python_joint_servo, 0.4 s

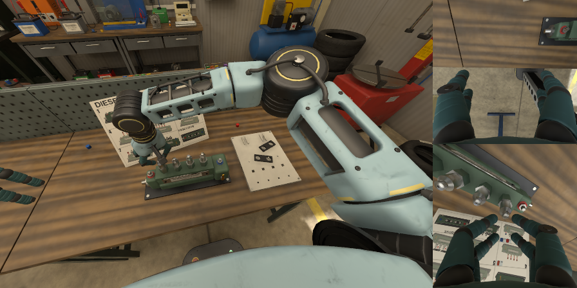R joints 106 -3 -103 85 95 -70 -31, 440 126 189, 21 12 -97, -48 88 0, 22, tips 19 -19 131, 19 19 131, -19 18 131, -19 -18 131. L joints 119 97 -90 124 -75 116 -59, 316 398 306, 0 0 -100, 0 -100 0, 112, tips 19 66 131, 19 -66 131, -19 -66 131, -19 66 131. Torso joints 783. Base. Head -13 52. Camera 127 -14 596, 60 -14 -78, -22 -98 0
right.servo_j([1.851, -0.046, -1.804, 1.488, 1.666, -1.224, -0.547])
right.gripper.move(0.022)
right.move_thumb(0.019, -0.019, 0.131)
right.move_index(0.019, 0.019, 0.131)
right.move_middle(-0.019, 0.018, 0.131)
right.move_ring(-0.019, -0.018, 0.131)
left.servo_j([2.081, 1.687, -1.569, 2.170, -1.317, 2.020, -1.030])
left.gripper.move(0.112)
left.move_thumb(0.019, 0.066, 0.131)
left.move_index(0.019, -0.066, 0.131)
left.move_middle(-0.019, -0.066, 0.131)
left.move_ring(-0.019, 0.066, 0.131)
torso.move(0.783)
base.move(0.000, 0.000, 0.000)
head.move(-0.221, 0.900)

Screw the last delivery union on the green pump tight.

right.servo_j([1.704, 0.026, -1.678, 1.435, 1.761, -1.239, -1.758])
right.move_thumb(0.019, -0.019, 0.132)
left.servo_j([2.080, 1.688, -1.569, 2.170, -1.318, 2.020, -1.031])
